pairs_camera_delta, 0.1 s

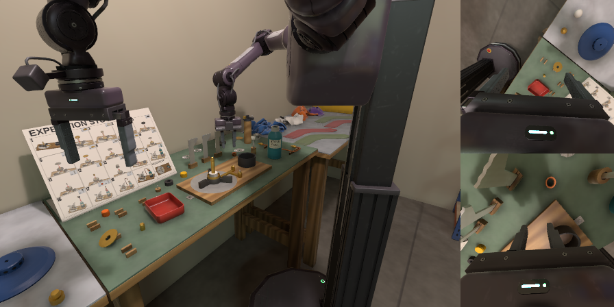R -7 -39 1055, 3 93 36, 99 -8 13, 37. L -235 7 427, 4 93 36, -98 -4 20, 110. Base. Camera 434, -4 -93 -36

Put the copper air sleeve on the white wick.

R: position x=+11 y=+2 z=+40 rotation rx=-0.3 ry=-7.9 rz=-3.1 | L: position x=+0 y=-1 z=+0 | base forward=+0 left=+0 turn_left=+0.0
